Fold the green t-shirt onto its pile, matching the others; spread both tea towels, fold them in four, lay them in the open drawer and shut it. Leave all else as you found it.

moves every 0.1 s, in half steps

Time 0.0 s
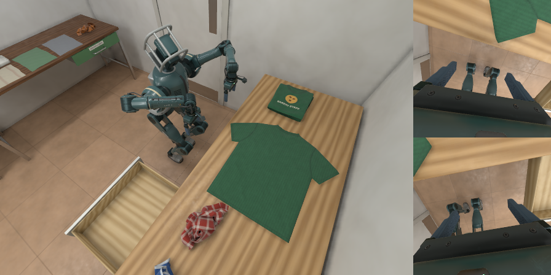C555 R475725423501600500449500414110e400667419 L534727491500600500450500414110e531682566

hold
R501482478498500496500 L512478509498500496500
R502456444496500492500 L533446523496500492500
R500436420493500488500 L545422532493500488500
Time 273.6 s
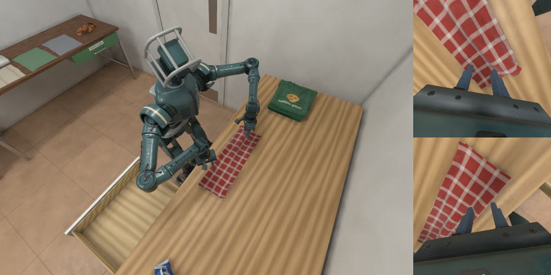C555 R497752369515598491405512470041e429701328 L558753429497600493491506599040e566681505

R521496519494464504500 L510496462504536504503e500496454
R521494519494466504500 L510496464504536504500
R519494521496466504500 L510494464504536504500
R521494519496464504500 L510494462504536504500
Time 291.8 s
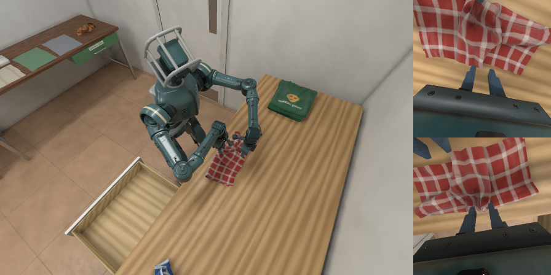C555 R517753395510599494446500416028e465704340 L550754393490599506553500585028e557685464

R485498431502504504500 L538498542498502496500
R485498431502504504500 L538498540498504496500
R485498431502502504500 L536496540498504496500
R487498431502502506500 L536498540498502496500
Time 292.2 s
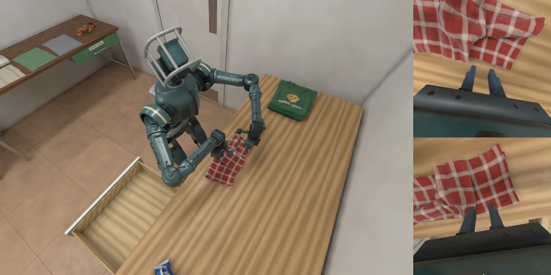C555 R513752381507600495444500417028e453703334 L557753402493600504555501584028e562684474

R509508442502502506500 L530508535498502496500
R534518452502502504500 L521518529498500496500e509500530
R548524460502500504500 L519524527498500496500e507500524
R550524460502500504500e524502509 L517524527498500496500
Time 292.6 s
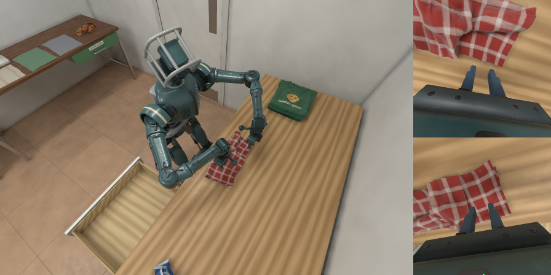C555 R519755370504600497444500417028e452704333 L563756409496600502555500583028e564684481

R550524460502500504500 L515524525498500496500
R550524460502500504500 L517526525498500496500
R550526460502500504500 L517528527498500496500
R546522462502500502500 L517522525498500496500
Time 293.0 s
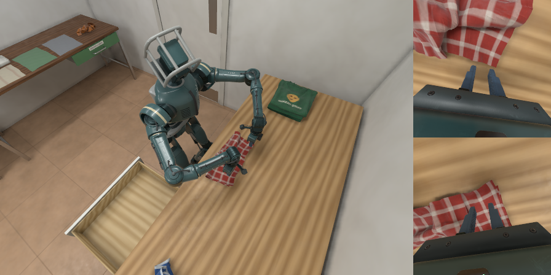C555 R529760362500600499444500417028e458705336 L566761414499600501556500583028e565685486

R529514477 L509514516
hold
R500500498500500500500 L500500500
R500500500
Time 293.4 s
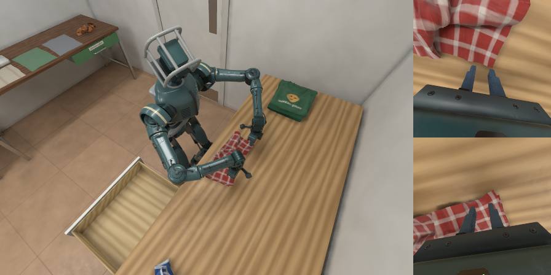C555 R533762359500600500444500417028e461705337 L567763416500600500556500583028e566686488

R500500500
R500504500500498500500 L500504500
R496524496500492500500 L500524504500506500500
R494546492500484500500 L498546508500514500500
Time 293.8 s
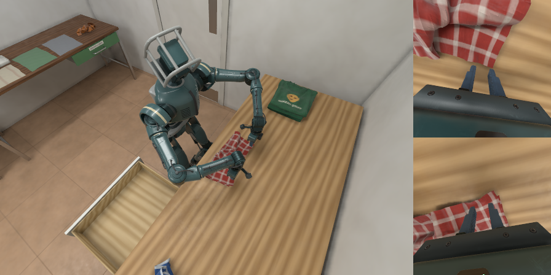C555 R533764358500600500446500416028e461706337 L567765416500600500557500582028e566687488

R491556488500480500500 L498556510500520500500
R491554488500480498500 L498554508500518498500
R496536492 L498534504500512498500
hold
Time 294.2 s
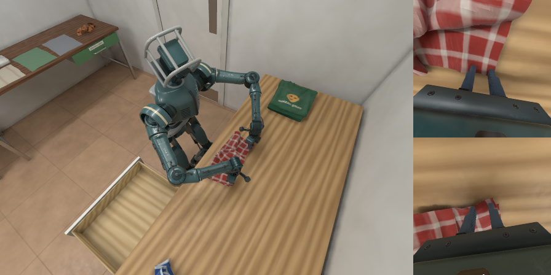C555 R531774356500600500456500410028e459710338 L566775418500600500566500575028e566693488

L500500500
hold
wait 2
R500500500 L500502500
R500504500 L500504500
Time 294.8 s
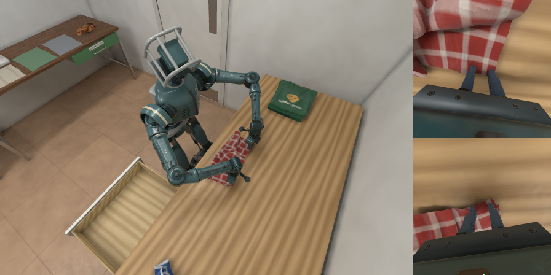C555 R531774356501600500456500410028e459710338 L566775418501600500567500575028e566693488

R500506500 L500506500
R498508500 L500508500
R500508500 L500508500
R500508500 L500508500
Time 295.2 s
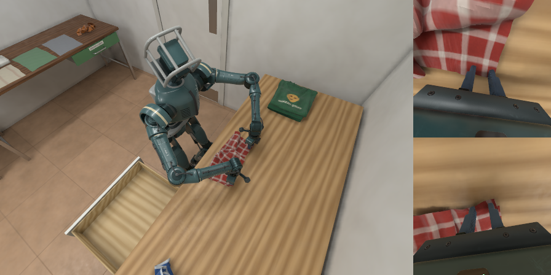C555 R531776356501600500456500410028e459711338 L566777418500600500567500575028e566693488

R500508500 L500506500
R500508500 L500506500
R500508500 L500506500
R500508500 L500508500
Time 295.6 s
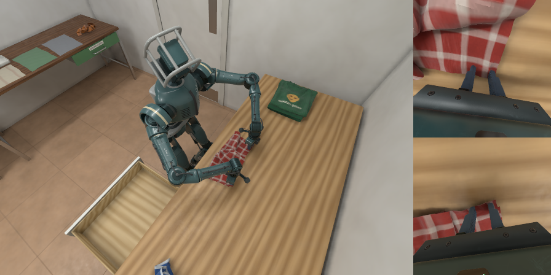C555 R531777356501600500456500410028e459712338 L566778418501600500567500575028e565694488

hold
hold
R500506500500500500494 L500506500500500502493
hold
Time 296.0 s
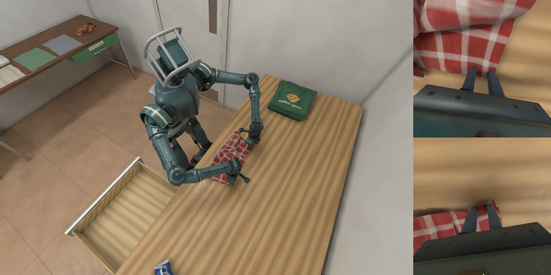C555 R531777356501600500456500410023e459712338 L566778418500600500567500575022e565694488

R500508502
L500508500
R500506502500500502493 L500508500500500500494
hold
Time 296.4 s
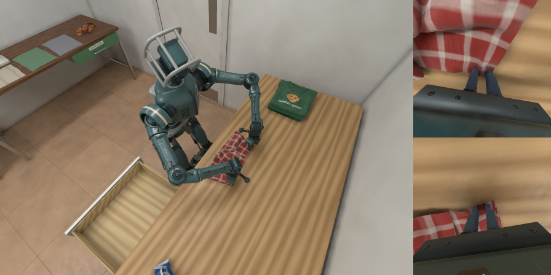C555 R531777356500600499456499410016e459712338 L566778418500600500567500575018e565694488

L500506502
R500508500
R500508500502500500494 L500506500500500500493
L500508500
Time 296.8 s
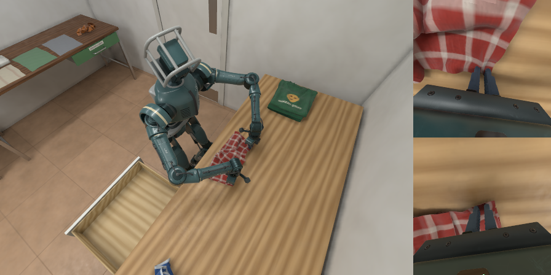C555 R531777356500600500456500410011e459712338 L567778418500600499566500575011e566694488

R498506502
hold
R500508502500500500497 L498506500500500500496
R500508502500500500497
R500508502
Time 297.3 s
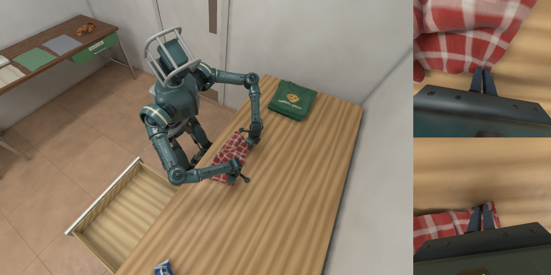C555 R531777356500600499456499410007e459712338 L567778418501600499567500575006e565694488

hold
R500508502502500500495 L500508502
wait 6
L500506502
hold
hold
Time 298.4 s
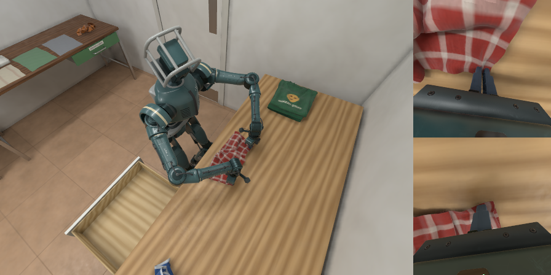C555 R531777356500600500456500410000e459712338 L567778418501600499567500575006e566694488

L500508500
R500506500
hold
R500508500
hold
hold
L500506502
hold
L500508502
L500508500502500500495
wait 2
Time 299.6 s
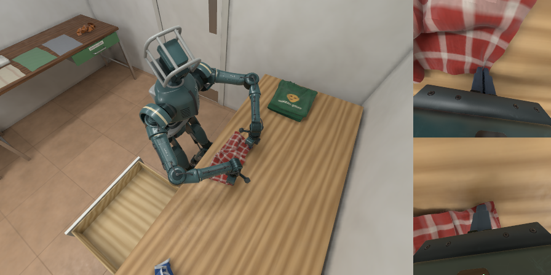C555 R531777356500600500456500410000e459712338 L567778418501600500567500575002e565694488

L500508502500500502500
hold
hold
hold
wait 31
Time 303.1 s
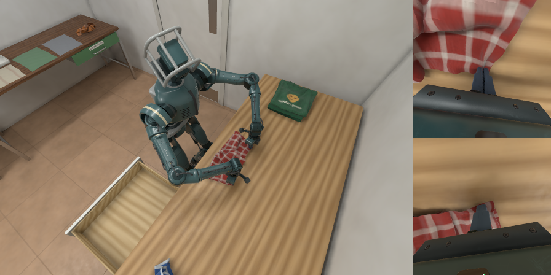C555 R531777356500600500456500410000e459712338 L567778418500600499567500575002e565695488

R500490502
R498480506500498500522
R500482510
R501492512500500500540
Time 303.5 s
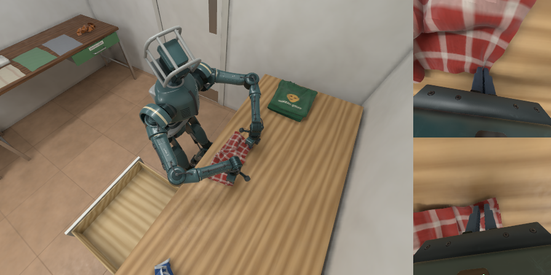C555 R531774358500600500457500410016e459711338 L567778418500600499567500575002e565695488

R502498508500500500533
R502502502
R502506500
R500508500
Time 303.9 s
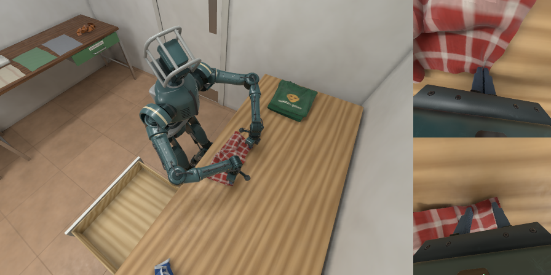C555 R531774358500600500457500410044e459711338 L567778418500600499567500575002e565695488

hold
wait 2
R502504500
R502506500
R500508500
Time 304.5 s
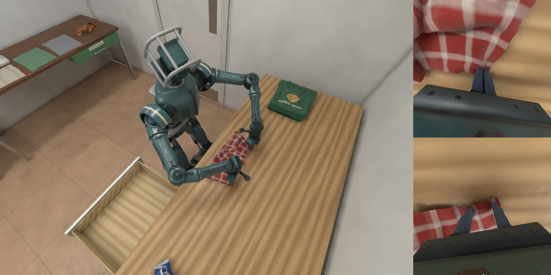C555 R531775358500600500457500410044e459712338 L567778418500600499567500575002e565695488

R500508500
R500510500
R500510500
R500508500
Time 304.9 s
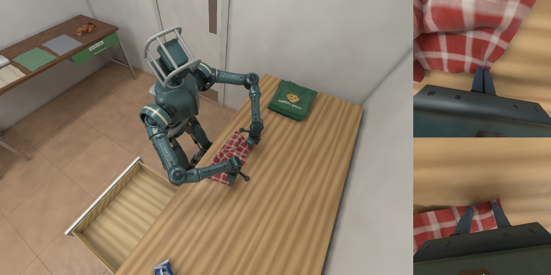C555 R531777358500600500457500410044e459712339 L567778418500600499567500575002e565695488

R500510500
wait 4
R500508500500500500492
hold
hold
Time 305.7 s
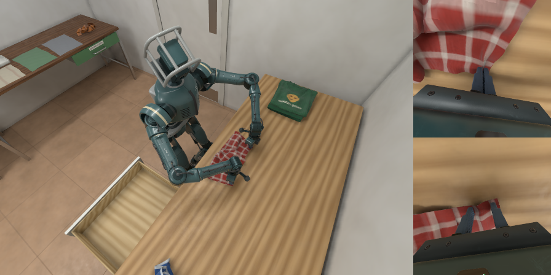C555 R531777358500600499457499410036e459712339 L567778418500600499567500575002e565695488

hold
R500508500502500500494
hold
hold
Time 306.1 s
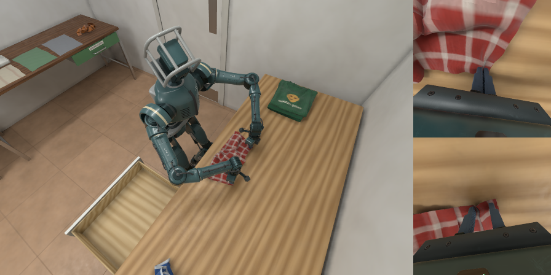C555 R531777358500600500457500410031e459712339 L567778418500600499567500575002e565695488

hold
R500508500500500500493
hold
hold
hold
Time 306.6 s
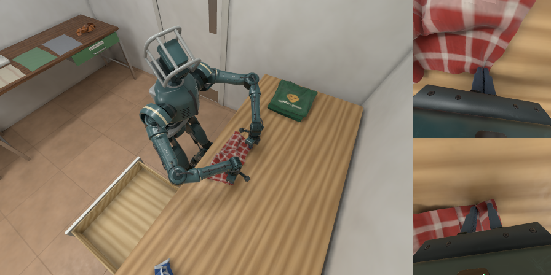C555 R531777358500600499457500410024e459712339 L567778418500600499567500575002e565695488

R500508502502500500494
hold
hold
hold
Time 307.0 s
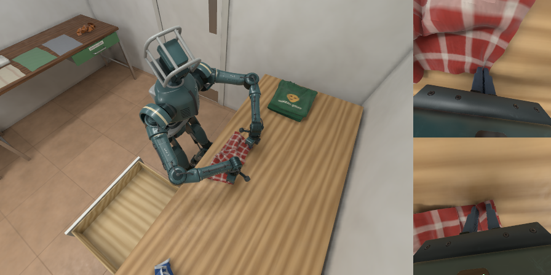C555 R531777358500600500457500410019e459712339 L567778418500600499567500575002e565695488

R500510500500500500493
hold
R500508502
hold
R500508502500500500495
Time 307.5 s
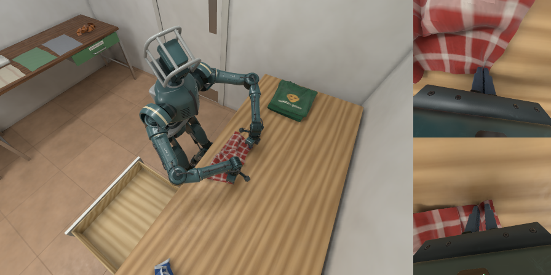C555 R531777358500600500457500410009e459712339 L567778418500600499567500575002e565695488

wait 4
R498510500
hold
hold
R500508500
hold
hold
R498510500
hold
R498508500
hold
hold
R500510500
hold
hold
R498508500
hold
hold
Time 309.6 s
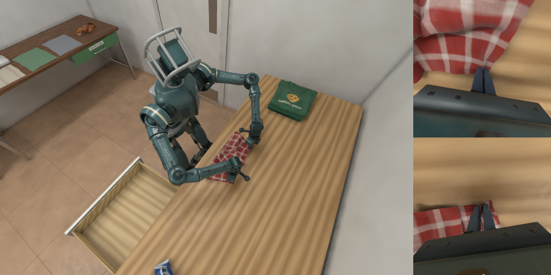C555 R531777358501600499457500410008e459712339 L567778418500600499567500575002e565695488

hold
R500510500
hold
hold
R500508500
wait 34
L500506502
R498506500
L500504502
R500506500
R500502500 L500502502
R498490496 L500490504
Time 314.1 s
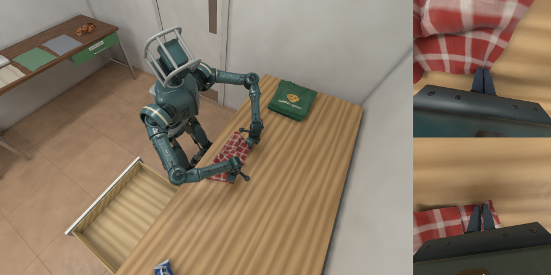C555 R531777358500600500457500410007e459712339 L567778418500600500567500575002e566695488

R496476492 L502476508
R494466490500500500495 L504466508
R494464492 L506464510
R496464492 L506464508
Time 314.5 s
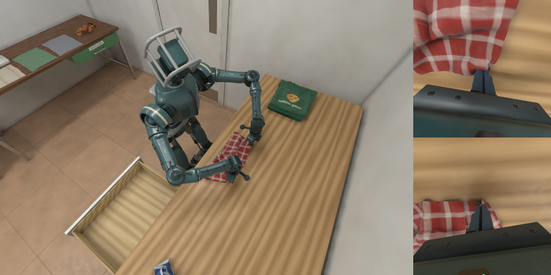C555 R530770357500600500457500410003e458710337 L568771420500600500567500575002e566692491

R498462492 L504462508
R496464492 L504464510
R494468492 L504466508
R496480494 L502478504
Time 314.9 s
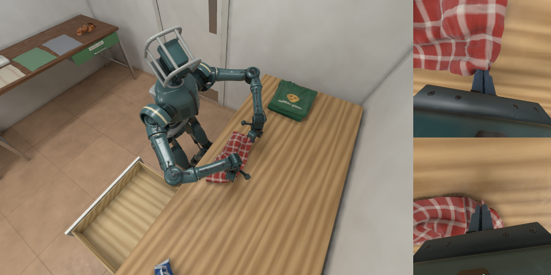C555 R529763355500600500457500410003e457707336 L568763421500600500567500575002e566688494

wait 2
R502500500
hold
R500500500
L500502500
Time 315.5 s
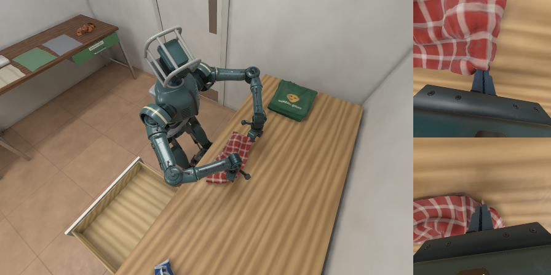C555 R529762355500600500457500410003e457706336 L568763421500600500567500575002e566688494

hold
L500502500
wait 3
R500516496500502500500
R500532494500504500500
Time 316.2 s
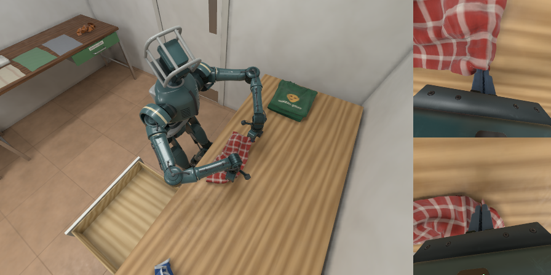C555 R529763355500600500457500410003e456707336 L568764421500600500567500575002e566688494

R500542492500506502500
R500540492500506500500
R500540492500506500500
R498536492500506500519
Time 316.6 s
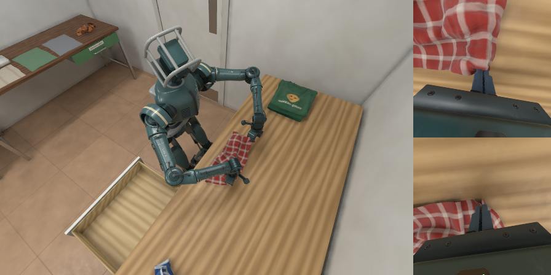C555 R529772353500600500453500412003e456711337 L568764421500600500567500575002e566688494

R500522494
R500510498
hold
R500500500500500500520
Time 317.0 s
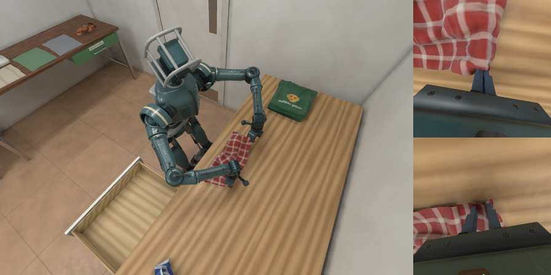C555 R529775352500600500451500413022e456712337 L568764421500600500567500575002e566688494

R500496500
R500490500
R506478496e502482496
R510470494
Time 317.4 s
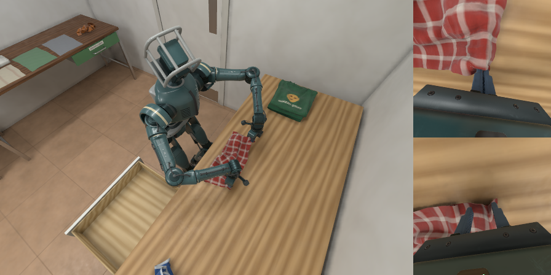C555 R529773352500600500451500413042e456711337 L568764421500600500567500575002e566688494

R508478494
R504492500
hold
hold
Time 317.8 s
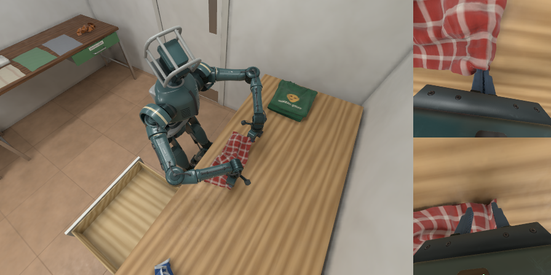C555 R531770351500600500451500413042e457709337 L568764421500600500567500575002e566688494

R501504488500502500487
R501508480
R499520484
R500528494500500498500
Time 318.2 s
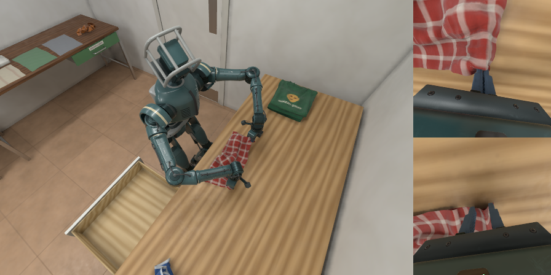C555 R531773349500600500451500413029e457709337 L568764421500600500567500575002e566688494

R500528500
R500518500
R500510500
hold
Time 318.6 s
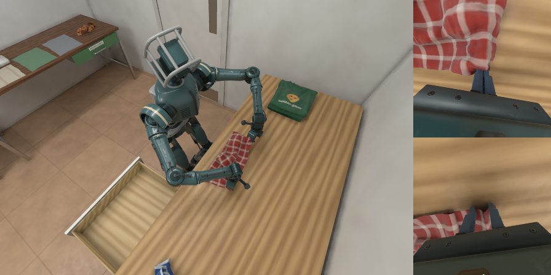C555 R531776349500600500451500413029e457711337 L568764421500600500567500575002e566688494

hold
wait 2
R500500500500500500490
hold
hold
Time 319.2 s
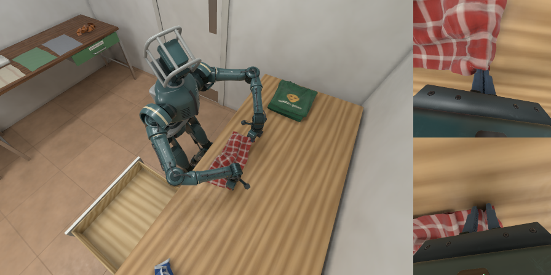C555 R531776349500600500451500413019e457712337 L568764421500600500567500575002e566688494

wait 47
R500500500500500500491
hold
hold
R500500500500500500497
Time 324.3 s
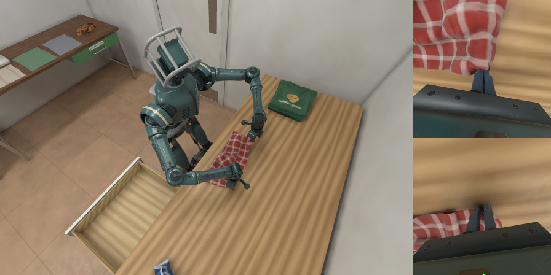C555 R531776349500600500451500413010e457712337 L568764421500600500567500575002e566688494

hold
R498502500500500500504
R500502500500500500495
hold
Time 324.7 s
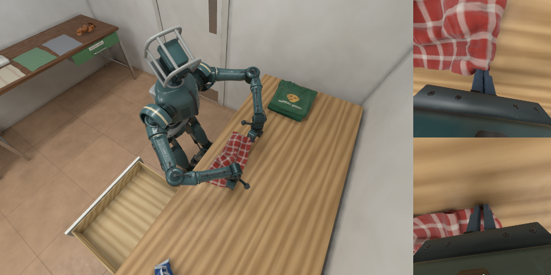C555 R531776349501600500451500413009e457712337 L568764421500600500567500575002e566688494

hold
R500500500
hold
hold
hold
